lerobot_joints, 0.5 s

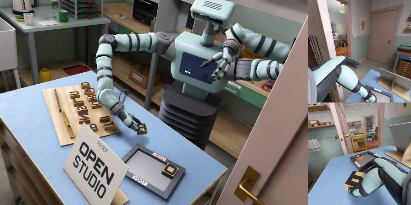R joints 89 58 -105 86 -9 43 128, 500 -86 71, -51 62 -59, 77 63 -1, 30, tips 13 10 104, 12 67 105, 6 38 53. L joints 119 76 -64 130 -143 107 -77, 458 120 413, 52 -51 -69, -76 -64 -10, 81, tips 13 10 103, 18 -89 104, 3 -89 105. Torso joints 239. Base. Camera 1278 262 771, -78 -31 -55, -45 88 15
{"right_j1.pos": 89.2, "right_j2.pos": 58.4, "right_j3.pos": -104.7, "right_j4.pos": 86.3, "right_j5.pos": -8.5, "right_j6.pos": 43.1, "right_j7.pos": 127.7, "right_grip.pos": 37, "right_thumb_x.pos": 12.7, "right_thumb_y.pos": 10.3, "right_thumb_z.pos": 104.4, "right_index_x.pos": 12.3, "right_index_y.pos": 67.4, "right_index_z.pos": 105.4, "right_middle_x.pos": 5.6, "right_middle_y.pos": 37.6, "right_middle_z.pos": 53.3, "left_j1.pos": 118.7, "left_j2.pos": 75.6, "left_j3.pos": -64.0, "left_j4.pos": 129.9, "left_j5.pos": -142.9, "left_j6.pos": 107.0, "left_j7.pos": -77.4, "left_grip.pos": 100, "left_thumb_x.pos": 12.6, "left_thumb_y.pos": 10.3, "left_thumb_z.pos": 103.3, "left_index_x.pos": 17.8, "left_index_y.pos": -89.0, "left_index_z.pos": 104.3, "left_middle_x.pos": 3.4, "left_middle_y.pos": -89.5, "left_middle_z.pos": 105.3, "t1.pos": 239.1, "forward.pos": 0.0, "left.pos": 0.0, "turn_left.pos": 0.0}

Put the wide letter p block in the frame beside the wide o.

{"right_j1.pos": 88.7, "right_j2.pos": 52.2, "right_j3.pos": -100.5, "right_j4.pos": 91.1, "right_j5.pos": 6.9, "right_j6.pos": 8.9, "right_j7.pos": 142.4, "right_grip.pos": 18, "right_thumb_x.pos": 13.6, "right_thumb_y.pos": 24.6, "right_thumb_z.pos": 102.3, "right_index_x.pos": 13.7, "right_index_y.pos": 53.0, "right_index_z.pos": 103.3, "right_middle_x.pos": 5.6, "right_middle_y.pos": 37.1, "right_middle_z.pos": 53.5, "left_j1.pos": 118.7, "left_j2.pos": 75.6, "left_j3.pos": -64.0, "left_j4.pos": 129.9, "left_j5.pos": -142.8, "left_j6.pos": 107.0, "left_j7.pos": -77.4, "left_grip.pos": 100, "left_thumb_x.pos": 12.6, "left_thumb_y.pos": 10.2, "left_thumb_z.pos": 103.3, "left_index_x.pos": 17.8, "left_index_y.pos": -89.0, "left_index_z.pos": 104.3, "left_middle_x.pos": 3.4, "left_middle_y.pos": -89.4, "left_middle_z.pos": 105.3, "t1.pos": 239.1, "forward.pos": 0.0, "left.pos": 0.0, "turn_left.pos": 0.0}
